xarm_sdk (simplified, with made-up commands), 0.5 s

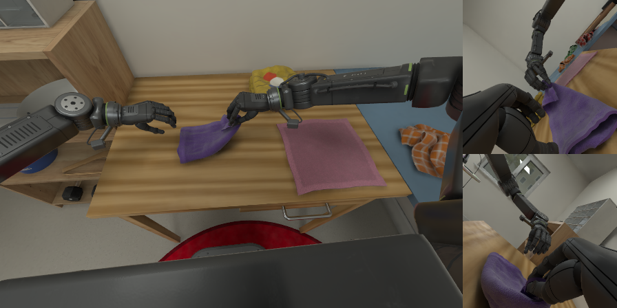R 480 -45 877, 4 57 -82, 6 82 57, 0, tips 14 33 105, 19 43 106, 2 40 105, -11 38 102, -24 39 92. L 487 147 864, 16 -53 -84, -3 84 -54, 36, tips 13 -15 105, 18 -64 105, 4 -64 106, -10 -64 102, -23 -66 92. Base. Head -6 57. Camera 123 -7 1265, 54 -5 -84, -10 -100 0
right.set_servo_cartesian([479.6, -45.3, 876.9, 145.5, -0.2, 176.0])
right.set_gripper_position(0)
right.move_thumb(13.9, 32.7, 104.6)
right.move_index(18.9, 42.6, 105.7)
right.move_middle(1.7, 40.3, 105.2)
right.move_ring(-10.7, 38.4, 102.2)
right.move_little(-23.5, 39.5, 91.9)
left.set_servo_cartesian([487.3, 147.0, 864.1, -147.4, 6.9, -173.7])
left.set_gripper_position(382)
left.move_thumb(12.7, -14.9, 104.6)
left.move_index(17.8, -63.7, 105.1)
left.move_middle(3.5, -63.7, 105.6)
left.move_ring(-10.0, -64.3, 101.9)
left.move_little(-23.4, -66.1, 92.0)
base.move(0.0, 0.0, 0.0)
head.move(-5.7, 57.3)

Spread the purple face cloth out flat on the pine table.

right.set_servo_cartesian([479.6, -44.9, 876.6, 145.5, -0.2, 176.0])
right.move_thumb(15.6, 57.6, 92.7)
right.move_index(15.8, 27.4, 98.6)
right.move_middle(3.7, 33.0, 101.2)
right.move_ring(-10.6, 37.9, 102.6)
right.move_little(-23.5, 39.4, 91.9)
left.set_servo_cartesian([506.9, 131.5, 836.4, -136.0, 1.9, -164.8])
left.set_gripper_position(383)
left.move_thumb(12.8, -14.5, 104.7)
left.move_index(17.7, -63.9, 105.1)
left.move_middle(3.5, -63.9, 105.9)
left.move_ring(-10.1, -64.1, 101.8)
left.move_little(-23.4, -65.9, 92.0)
base.move(0.1, -0.2, 0.0)
head.move(-5.7, 57.2)
